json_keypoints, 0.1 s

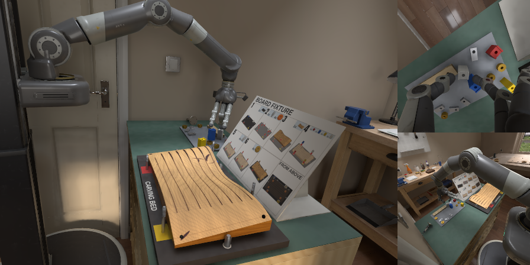R 752 -90 92, -5 -5 -100, -72 -68 8, 38, tips 0 -32 176, 30 123 159, 0 30 178, -30 122 159. Base. Camera 71 -995 407, 49 81 -32, 87 -49 9
{"arm": {"points": [759.0, -83.3, 212.0, 773.5, -69.8, 90.1, 731.2, -109.8, 94.6], "thumb": [0.0, -31.8, 176.1], "index": [30.3, 122.9, 158.7], "middle": [0.0, 29.9, 177.6], "ring": [-30.3, 122.1, 159.3]}, "base": [0.0, 0.0, 0.000]}

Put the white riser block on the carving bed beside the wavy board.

{"arm": {"points": [758.9, -83.2, 191.8, 770.5, -72.1, 70.1, 733.9, -107.2, 74.1], "thumb": [0.0, -26.8, 176.1], "index": [30.3, 125.6, 156.1], "middle": [0.0, 26.4, 178.6], "ring": [-30.3, 125.1, 157.3]}, "base": [0.1, 0.0, 0.000]}
